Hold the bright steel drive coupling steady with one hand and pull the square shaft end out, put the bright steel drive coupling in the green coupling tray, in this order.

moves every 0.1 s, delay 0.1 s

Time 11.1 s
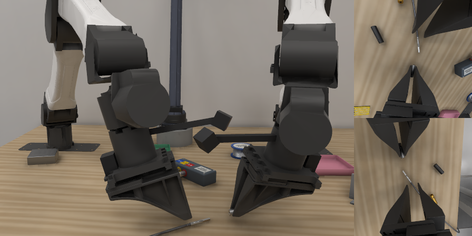C512 R502556367532594488510484402034 L520563373475596514484481597009

R443468464498510501518 L497473523495505500500
R451483472500509501500 L488472538494509500500
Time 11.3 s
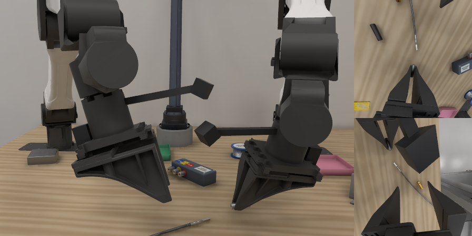C512 R493546360531593483505480402074 L520559375476596513484483597009

R471493484501505501500 L478476551493515501500
L474482559494518501500
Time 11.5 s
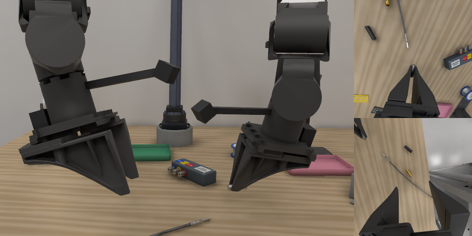C512 R482542354530593480498480402075 L518554381476597510490487599009

L471489561494521501500
L468493562493523502500
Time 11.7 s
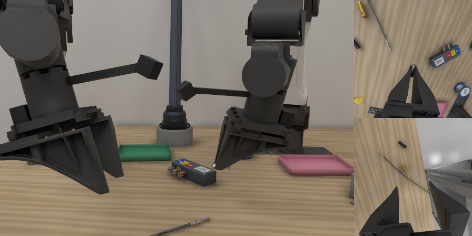C512 R479541352529594480497480402075 L512550393476597509502491600009

L465495563493525503500
R499503501 L465496562494526503500
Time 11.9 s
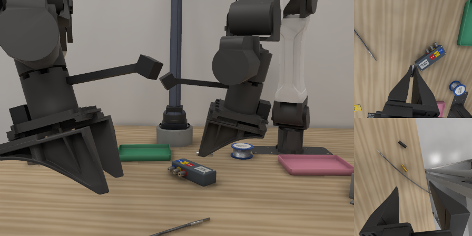C512 R479541352529594480496480402075 L506548405476597509518495598009

L466500561494526503500
L467504561495526503500
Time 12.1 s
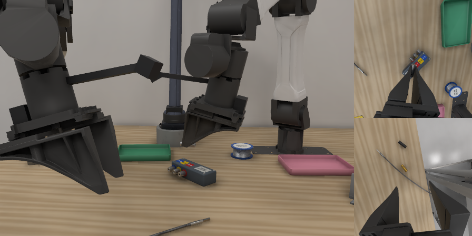C512 R479541352529593480496480402075 L498548418476597509535500594009

L466508562495526503500
L465510560496526503500
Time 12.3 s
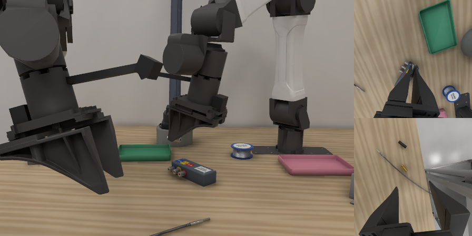C512 R479541352529593480496480402075 L491548430476596510551504586009

L469514553497523502500
L475517543498518501500
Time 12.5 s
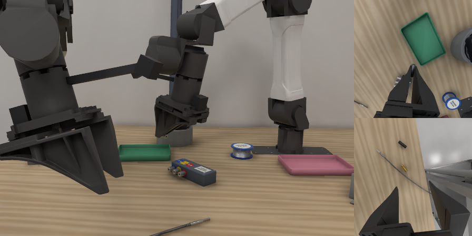C512 R479541352529594480496480402075 L484550442475596512565508575009

L483516529498512501500
L489513517499507501500
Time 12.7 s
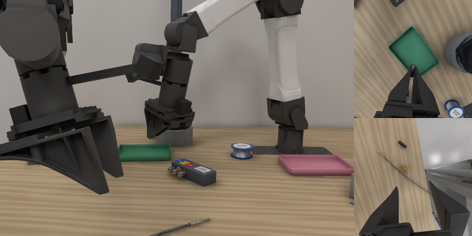C512 R479541352529594480496480402075 L479553451476596514575509566009

L494509508499504501500
hold
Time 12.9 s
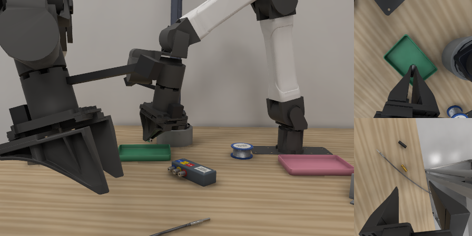C512 R479541352529594480496480402075 L476556455476596515578510562009

hold
hold
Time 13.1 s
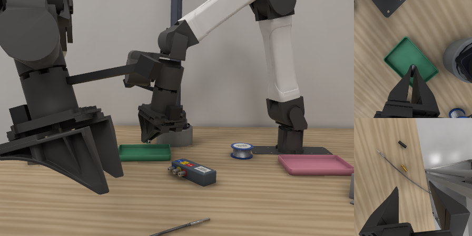C512 R479541352529594480496480402075 L476556456475596514578511561009

L495509503
L490515504
L490518503500500499500
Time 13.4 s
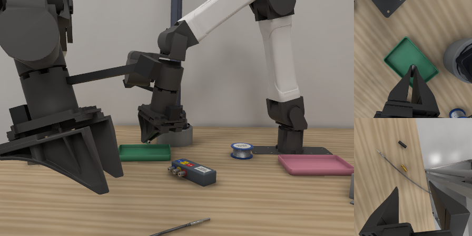C512 R479541352529594480496480402075 L475557456475596514578511561009

L493515501
L494511500
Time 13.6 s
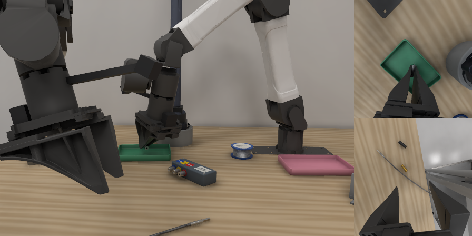C512 R479541352529594480496480402075 L474561457477596515579510561009

L497508500
L499507501
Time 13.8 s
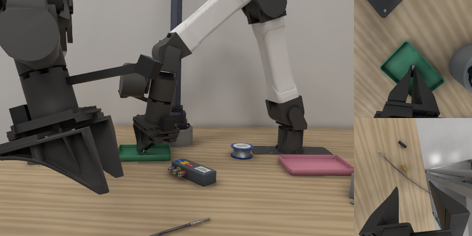C512 R479541352529594480496480402075 L472563457476596514579510561009

L501507501
hold
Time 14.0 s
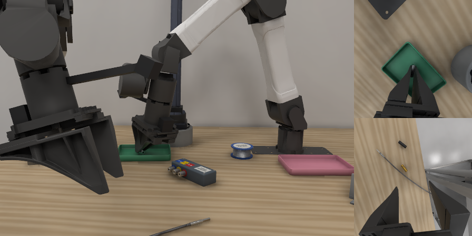C512 R479541352529594480496480402075 L471563457475596514578512561009

hold
L503507501500500497511
hold
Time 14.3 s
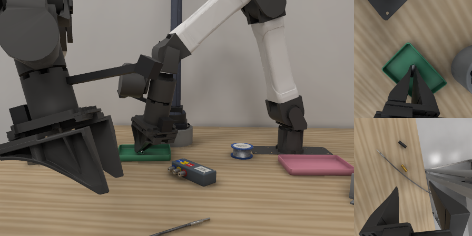C512 R479541352529594480496480402075 L471563457475596514578512561009

hold
hold
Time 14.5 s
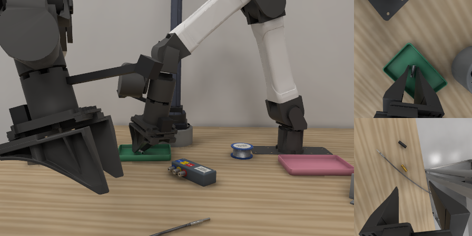C512 R479541352529594480496480402075 L471563457475596514579512561020

L505502501
L506492501
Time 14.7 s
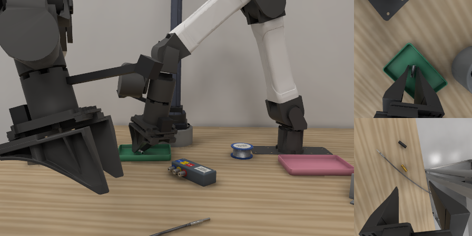C512 R479541352529594480496480402075 L471563457474596514578512561020

L507478502500500498518
L508462503
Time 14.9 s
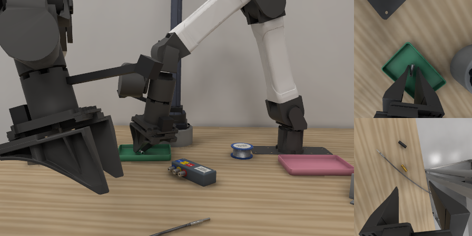C512 R479541352529594480496480402075 L472562457477596515579510561020

L511454502499500501540
L517454501499500501537
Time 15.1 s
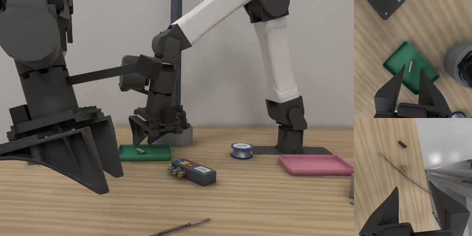C512 R479541352529594480496480402075 L474556457478596515579509561038

L521462502
L521473501
